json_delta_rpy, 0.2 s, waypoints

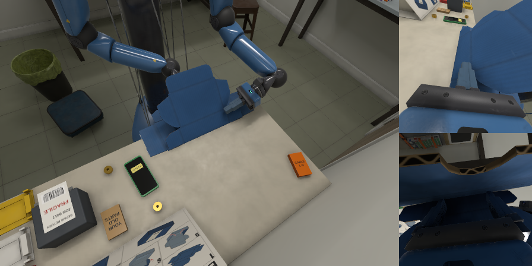R 416 5 821, 87 14 -48, -16 99 0, 94. L 460 100 856, -5 -91 -40, -100 6 0, 0. Base. Camera 773 -260 1453, -40 30 -87, 51 86 6

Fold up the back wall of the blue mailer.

{"right": {"position": {"x": -0.4, "y": -3.0, "z": -9.2}, "rotation": {"roll": -0.3, "pitch": 1.3, "yaw": -0.2}}, "left": {"position": {"x": 8.4, "y": -1.8, "z": 3.8}, "rotation": {"roll": 0.2, "pitch": 0.3, "yaw": -0.1}, "grip": 0.01}}
